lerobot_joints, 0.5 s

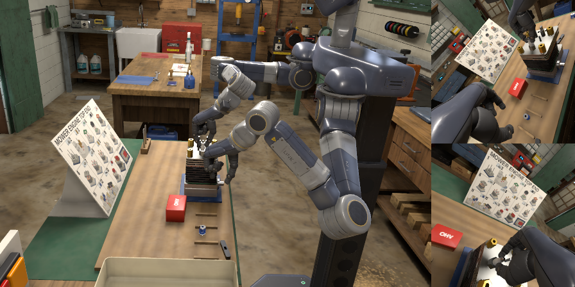R joints 5 90 -87 100 55 -105 106, 444 25 215, 0 0 -100, 96 -28 0, 1, tips 13 35 123, 16 58 125, 7 44 64, -10 40 58, -22 40 52. L joints 79 55 -60 121 75 -94 -8, 394 267 223, 0 0 -100, -82 57 0, 19, tips 14 -24 124, 15 -72 125, 6 -44 74, -10 -40 66, -21 -39 60. Torso joints 640. Base. Camera 456 1159 722, -4 -91 -41, -100 2 6
{"right_j1.pos": 4.9, "right_j2.pos": 89.6, "right_j3.pos": -87.0, "right_j4.pos": 100.4, "right_j5.pos": 54.8, "right_j6.pos": -105.3, "right_j7.pos": 105.9, "right_grip.pos": 1, "right_thumb_x.pos": 13.1, "right_thumb_y.pos": 34.6, "right_thumb_z.pos": 123.4, "right_index_x.pos": 16.1, "right_index_y.pos": 57.8, "right_index_z.pos": 125.3, "right_middle_x.pos": 6.7, "right_middle_y.pos": 43.7, "right_middle_z.pos": 64.2, "right_ring_x.pos": -9.9, "right_ring_y.pos": 40.5, "right_ring_z.pos": 57.5, "right_little_x.pos": -21.9, "right_little_y.pos": 40.3, "right_little_z.pos": 52.4, "left_j1.pos": 79.0, "left_j2.pos": 55.1, "left_j3.pos": -59.5, "left_j4.pos": 120.6, "left_j5.pos": 74.7, "left_j6.pos": -93.8, "left_j7.pos": -8.2, "left_grip.pos": 20, "left_thumb_x.pos": 14.5, "left_thumb_y.pos": -23.9, "left_thumb_z.pos": 124.0, "left_index_x.pos": 15.0, "left_index_y.pos": -71.8, "left_index_z.pos": 125.4, "left_middle_x.pos": 6.1, "left_middle_y.pos": -43.6, "left_middle_z.pos": 73.8, "left_ring_x.pos": -9.9, "left_ring_y.pos": -40.1, "left_ring_z.pos": 65.6, "left_little_x.pos": -21.4, "left_little_y.pos": -39.4, "left_little_z.pos": 59.6, "t1.pos": 640.2, "forward.pos": 0.0, "left.pos": 0.0, "turn_left.pos": 0.0}

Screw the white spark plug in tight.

{"right_j1.pos": 9.8, "right_j2.pos": 89.5, "right_j3.pos": -87.0, "right_j4.pos": 104.5, "right_j5.pos": 53.5, "right_j6.pos": -97.5, "right_j7.pos": 94.8, "right_grip.pos": 5, "right_thumb_x.pos": 14.6, "right_thumb_y.pos": 32.0, "right_thumb_z.pos": 124.4, "right_index_x.pos": 15.1, "right_index_y.pos": 61.2, "right_index_z.pos": 125.2, "right_middle_x.pos": 6.7, "right_middle_y.pos": 41.8, "right_middle_z.pos": 68.3, "right_ring_x.pos": -9.9, "right_ring_y.pos": 40.4, "right_ring_z.pos": 59.7, "right_little_x.pos": -21.0, "right_little_y.pos": 38.1, "right_little_z.pos": 55.6, "left_j1.pos": 78.9, "left_j2.pos": 55.1, "left_j3.pos": -59.6, "left_j4.pos": 120.7, "left_j5.pos": 74.6, "left_j6.pos": -93.8, "left_j7.pos": -8.0, "left_grip.pos": 20, "left_thumb_x.pos": 14.6, "left_thumb_y.pos": -23.9, "left_thumb_z.pos": 124.0, "left_index_x.pos": 14.8, "left_index_y.pos": -71.5, "left_index_z.pos": 125.8, "left_middle_x.pos": 6.3, "left_middle_y.pos": -43.7, "left_middle_z.pos": 73.7, "left_ring_x.pos": -10.1, "left_ring_y.pos": -40.0, "left_ring_z.pos": 65.7, "left_little_x.pos": -21.2, "left_little_y.pos": -39.4, "left_little_z.pos": 59.8, "t1.pos": 640.7, "forward.pos": 0.0, "left.pos": 0.1, "turn_left.pos": 0.0}
